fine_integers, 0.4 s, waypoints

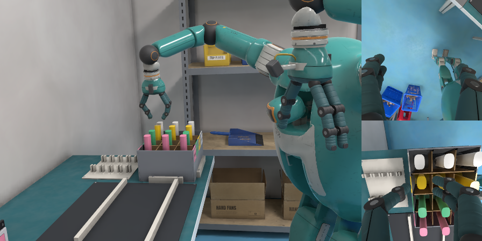R 405 -478 193, -10 -13 -99, -87 49 2, 38, tips 0 -28 145, 12 27 146, -12 27 147. L 360 358 315, 0 0 -100, 0 -100 0, 126, tips 0 75 145, 12 -74 147, -12 -74 147. Base. Camera 785 900 497, -32 -92 -23, -94 34 -5
40467,-47794,19290,15060,-25841,968,3784,0,-2789,14517,1151,2675,14601,-1152,2735,14704,35998,35757,31527,31392,-2,-17,12610,0,7513,14545,1151,-7403,14656,-1152,-7404,14656,0,0,0

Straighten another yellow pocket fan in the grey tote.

40702,-47392,14527,15130,-25988,1036,3797,0,-2799,14514,1152,2685,14595,-1151,2745,14698,35909,35732,31618,31393,0,12,12610,0,7514,14544,1151,-7403,14656,-1152,-7404,14656,10,8,1
